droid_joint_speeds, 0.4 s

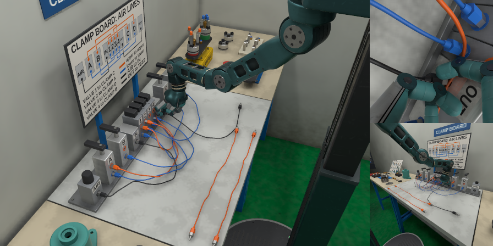R joints 20 38 47 6 -100 -25, 588 -120 35, 46 21 -86, 88 -4 47, 21, tips 0 26 103, 13 8 135, -13 7 135. Torso joints 792. Base. Camera 29 923 973, 31 -71 -64, -92 -40 0

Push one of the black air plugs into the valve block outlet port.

[0.00, -0.02, 0.04, 0.00, -0.02, 0.00, 0.95, 0.000, 0.000, 0.000, 0.000, 0.000, 0.000, 0.000, 0.000, 0.000, 0.000, 0.001, 0.000, 0.001]
